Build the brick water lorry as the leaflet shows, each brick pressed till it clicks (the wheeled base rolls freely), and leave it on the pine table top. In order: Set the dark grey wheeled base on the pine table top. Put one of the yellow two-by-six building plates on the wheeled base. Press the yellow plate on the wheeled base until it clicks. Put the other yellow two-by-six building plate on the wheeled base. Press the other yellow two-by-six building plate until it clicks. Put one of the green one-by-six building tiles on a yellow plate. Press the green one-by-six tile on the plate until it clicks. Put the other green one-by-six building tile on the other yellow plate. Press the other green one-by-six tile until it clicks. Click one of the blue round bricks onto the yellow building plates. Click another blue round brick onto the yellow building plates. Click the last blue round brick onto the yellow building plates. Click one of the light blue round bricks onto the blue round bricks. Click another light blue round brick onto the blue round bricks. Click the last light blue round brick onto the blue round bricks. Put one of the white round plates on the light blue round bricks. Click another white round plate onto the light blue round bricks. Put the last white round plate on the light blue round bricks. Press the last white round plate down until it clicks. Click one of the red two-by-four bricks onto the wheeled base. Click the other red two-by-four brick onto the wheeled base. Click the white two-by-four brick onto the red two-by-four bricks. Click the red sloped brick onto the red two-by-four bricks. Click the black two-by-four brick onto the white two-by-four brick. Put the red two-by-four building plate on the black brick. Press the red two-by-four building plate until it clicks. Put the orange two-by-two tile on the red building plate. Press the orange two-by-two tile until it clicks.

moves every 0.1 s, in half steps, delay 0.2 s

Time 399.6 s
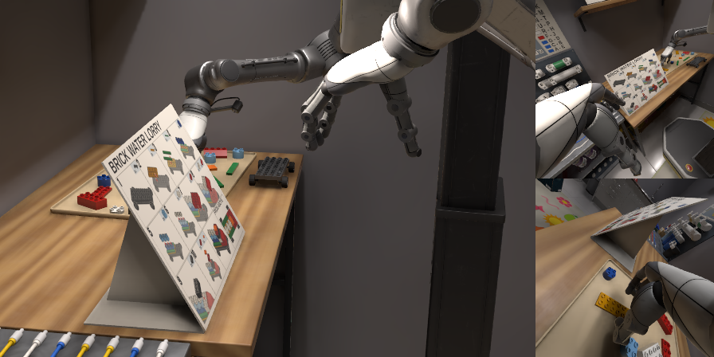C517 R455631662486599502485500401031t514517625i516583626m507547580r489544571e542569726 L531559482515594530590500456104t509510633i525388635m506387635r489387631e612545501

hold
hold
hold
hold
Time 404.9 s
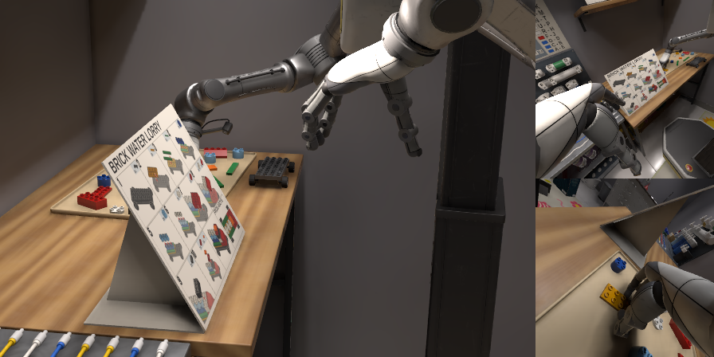C517 R453643660486599501493500400014t516529622i518571623m507547576r489544568e538571721 L531559482515594530590500456104t509510633i525388635m506387635r489387631e612545501

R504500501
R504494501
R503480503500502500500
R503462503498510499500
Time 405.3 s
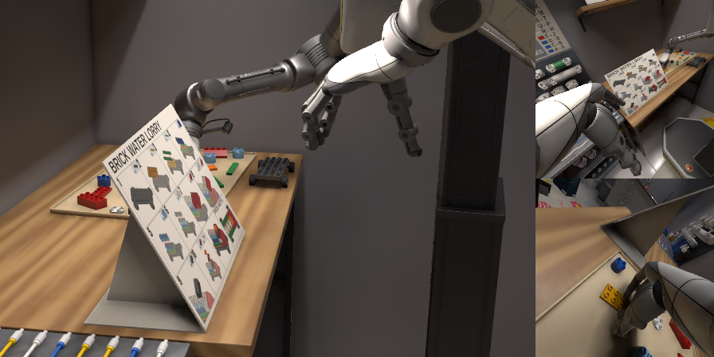C517 R453643660486599501493500400013t516529622i518570623m507547573r489545565e538571721 L531559482515594530590500456104t509510633i525388635m506387635r489387631e612545501

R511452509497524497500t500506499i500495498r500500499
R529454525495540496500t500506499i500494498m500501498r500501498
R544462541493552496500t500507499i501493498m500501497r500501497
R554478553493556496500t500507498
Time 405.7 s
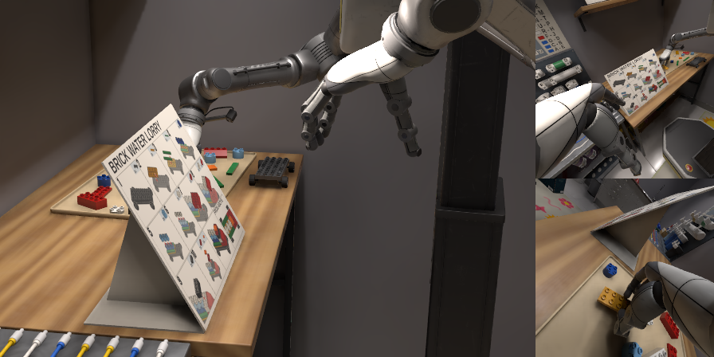C517 R454634662487599501480499402013t516530622i518571623m507547572r489545564e541570723 L531559482515594530590500456104t509510633i525388635m506387635r489387631e612545501

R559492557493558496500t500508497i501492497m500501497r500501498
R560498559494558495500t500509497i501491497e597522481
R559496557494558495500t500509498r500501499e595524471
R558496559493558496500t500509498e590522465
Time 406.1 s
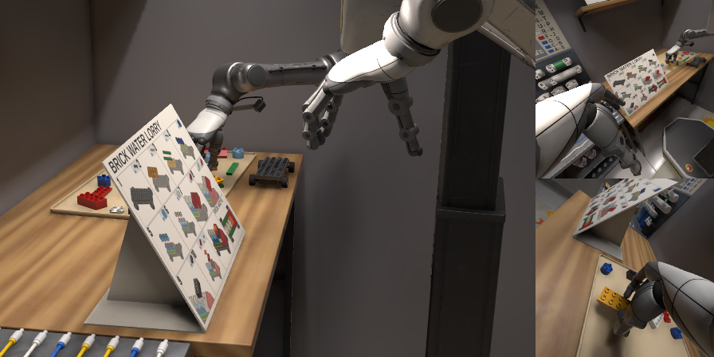C517 R465629672491600500442495419013t516530622i518570624m507549569r489546561e562572726 L531559482515594530590500456104t509510633i525388635m506387635r489387631e612545501

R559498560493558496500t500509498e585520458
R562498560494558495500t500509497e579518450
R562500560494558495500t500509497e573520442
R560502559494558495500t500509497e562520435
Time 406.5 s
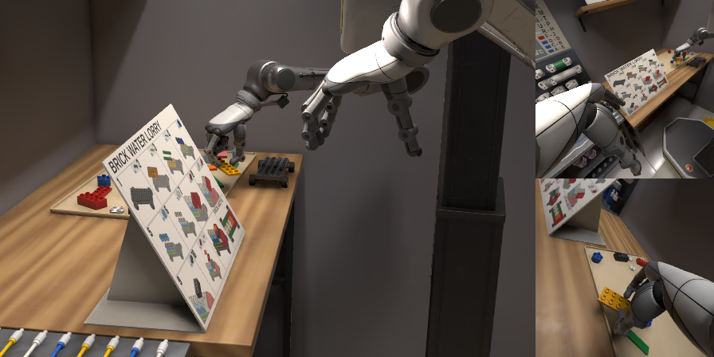C517 R477628685495600497413494450014t516530623i518570624m507549568r489547561e586576720 L531559482515594530590500456104t509510633i525388635m506387635r489387631e612545501

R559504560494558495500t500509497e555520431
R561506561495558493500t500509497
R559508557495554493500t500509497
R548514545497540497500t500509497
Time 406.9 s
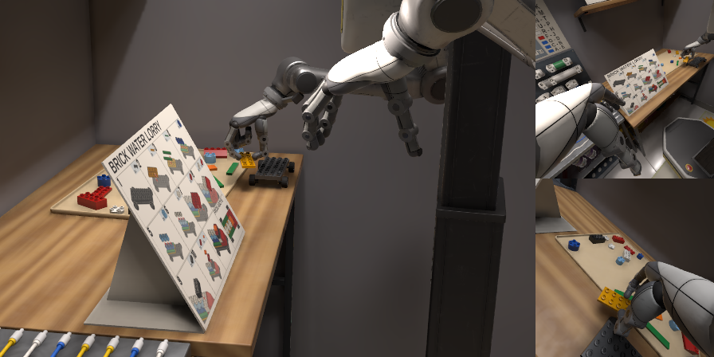C517 R490627697497600493400496491014t516530622i518570624m507549568r489547561e604578706 L531559482515594530590500456104t509510633i525388635m506387635r489387631e612545501

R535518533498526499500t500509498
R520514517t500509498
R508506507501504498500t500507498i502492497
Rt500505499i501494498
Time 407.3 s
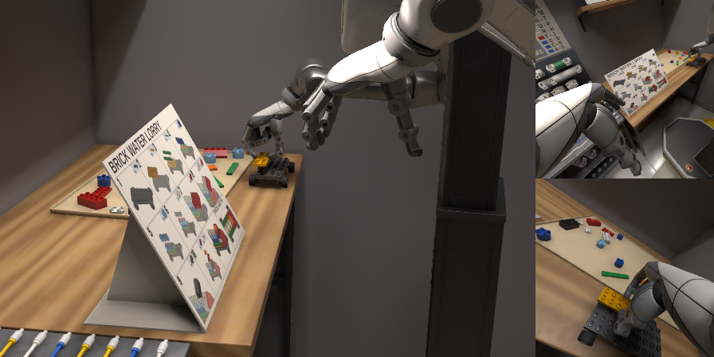C517 R498629706497600491402499517013t516530622i518570624m507549568r489547561e613579695 L531559482515594530590500456104t509510633i525388635m506387635r489387631e612545501

Rt500504499i501495498m500499502r500499501
Rt499504499m500499503r500499502
Rt500504499m500499503r500499503
Rt500504499r500499502
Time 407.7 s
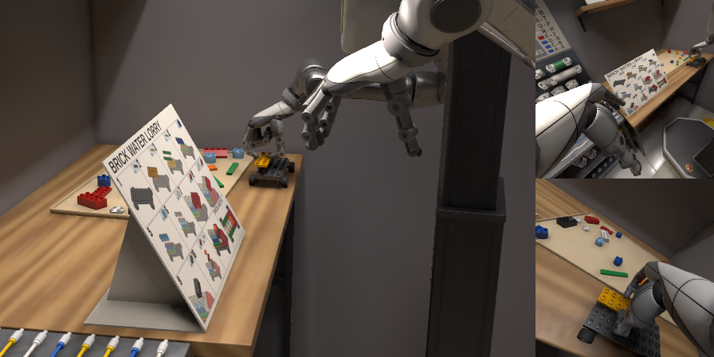C517 R499630706498600492402499518013t516530623i518570624m507548569r489546561e614580694 L531559482515594530590500456104t509510633i525388635m506387635r489387631e612545500

Rt500504498m500500501
Rt500504498m500500501
Rt500505498r500500501
Rt500505499
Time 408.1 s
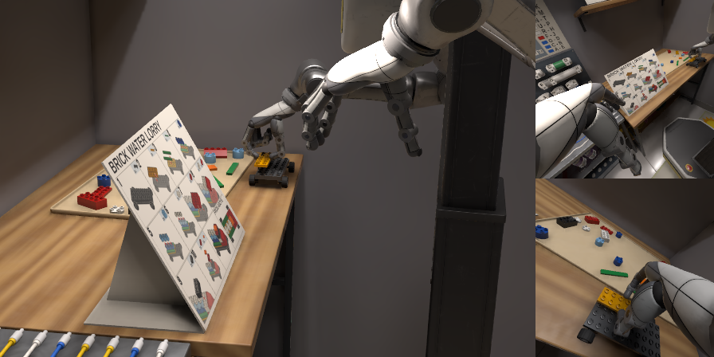C517 R499630706498600492402499518013t516529622i518570624m507548571r489545563e614580694 L531559482515594530590500456104t509510633i525388635m506387635r489387631e612545501

R503506503499500502500t500505499
R505518504496498502500t500505499
R506524505495498503500t500505499
R505520504t500505499
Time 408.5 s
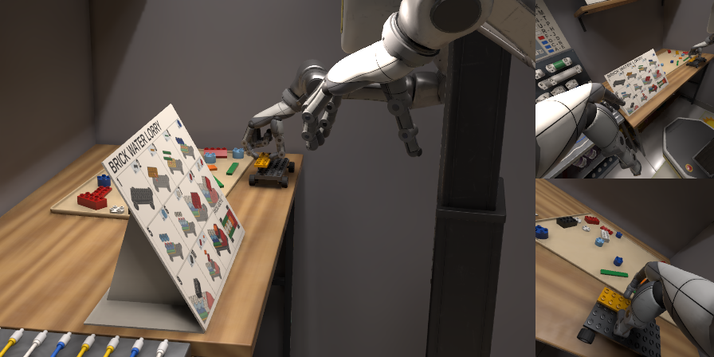C517 R499630706497600491402499518013t516529622i518570624m507548572r489545564e614580694 L531559482515594530590500456104t509510633i525388635m506387635r489387631e612545501

R503512503t500505499
R502508501t500505499
R502506501t500505499
Rt500505499
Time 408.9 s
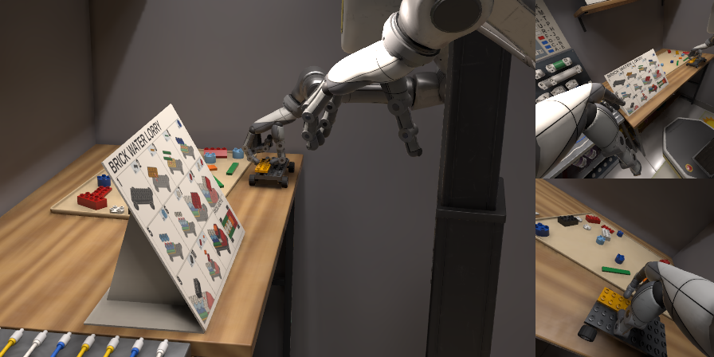C517 R499634706496599489402498517013t516529623i518570624m507548572r489545564e614579694 L531559482515594530590500456104t509510633i525388635m506387635r489387631e612545501

Rt500505499
Rt500505499
Rt500504499
Rt500504498
Rt500505498
R504504501t500505499
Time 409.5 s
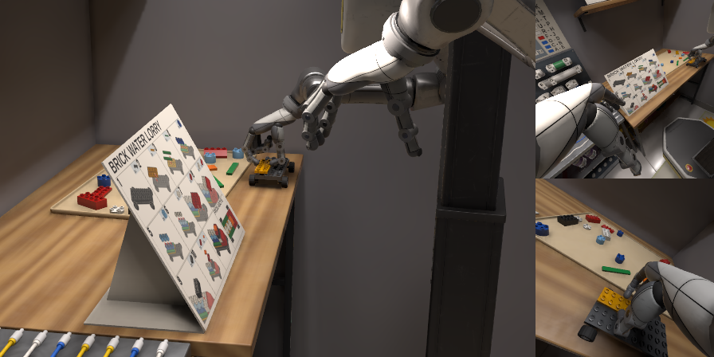C517 R499634706496599489402498517013t516530623i518570624m507548572r489545564e614579694 L531559482515594530590500456104t509510633i525388635m506387635r489387631e612545501

Rt499505499
Rt499505499
Rt500505499
Rt499505499
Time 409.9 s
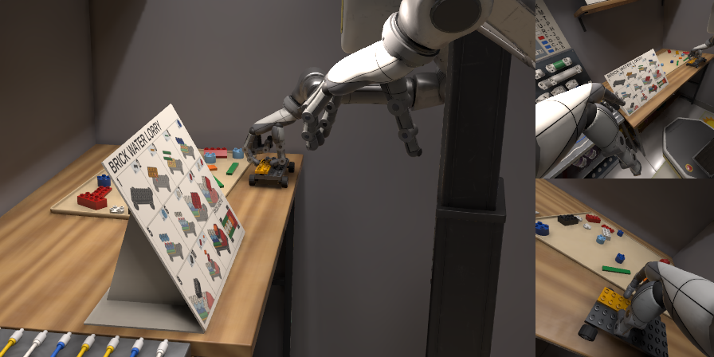C517 R499634706496599489402498517013t516529623i518570624m507548572r489545564e614579694 L531559482515594530590500456104t509510633i525388635m506387635r489387631e612545501

Rt499505499
R502504501t499505498
R502508501t499505498
R502510501t500505498
